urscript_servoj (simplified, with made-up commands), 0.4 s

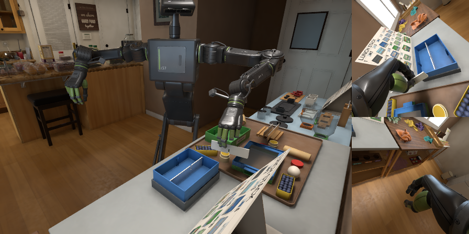R joints 57 78 -51 120 67 -74 40, 442 -345 219, -7 -1 -100, 100 1 -7, 17, tips 15 31 125, 24 63 125, 6 63 125, -10 41 66, -21 39 60. L joints 86 67 -102 102 60 -37 35, 540 315 136, 11 0 -99, -96 26 -11, 0, tips 15 -41 124, 23 -53 125, 7 -53 125, -10 -43 56, -22 -42 51. Torso joints 449. Base. Camera 1181 282 512, -89 -21 -40, -23 97 0
right: servoj([1.0010, 1.3692, -0.8859, 2.0922, 1.1728, -1.2853, 0.6979])
right: rq_move(210)
right: set_thumb([0.015, 0.031, 0.125])
right: set_index([0.024, 0.063, 0.125])
right: set_middle([0.006, 0.063, 0.125])
right: set_ring([-0.010, 0.041, 0.066])
right: set_little([-0.021, 0.039, 0.060])
left: servoj([1.5056, 1.1774, -1.7750, 1.7860, 1.0421, -0.6513, 0.6101])
left: rq_move(255)
left: set_thumb([0.015, -0.041, 0.124])
left: set_index([0.023, -0.053, 0.125])
left: set_middle([0.007, -0.053, 0.125])
left: set_ring([-0.010, -0.043, 0.056])
left: set_little([-0.022, -0.042, 0.051])
set_torso([0.449])
set_base([0.000, 0.000, 0.0000])

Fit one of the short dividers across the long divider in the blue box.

right: servoj([0.9978, 1.3690, -0.8878, 2.0919, 1.1697, -1.2814, 0.6989])
right: set_ring([-0.010, 0.040, 0.066])
right: set_little([-0.021, 0.039, 0.059])
left: servoj([1.5220, 0.9512, -1.7827, 1.7212, 1.0758, -0.6644, 0.5681])
left: set_thumb([0.017, -0.060, 0.117])
left: set_index([0.021, -0.044, 0.121])
left: set_middle([0.006, -0.044, 0.121])
left: set_ring([-0.010, -0.043, 0.055])
left: set_little([-0.021, -0.041, 0.052])
set_torso([0.451])
set_base([0.000, 0.000, -0.0001])
